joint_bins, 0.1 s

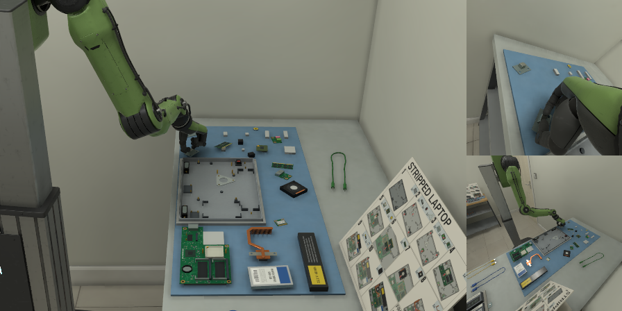R joints -7 25 82 -46 45, 425 -387 15, 0 1 -100, 81 -58 0, 3, tips 17 33 106, 19 58 108, 7 44 70, -10 40 62. Torso joints 873. Base. Camera -1269 -635 978, 87 6 -49, 9 -100 4

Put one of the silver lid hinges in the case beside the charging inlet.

127 129 133 123 128 0 128 128 128 128 128 128 128 128 127 128 128 127 128 128 128 128
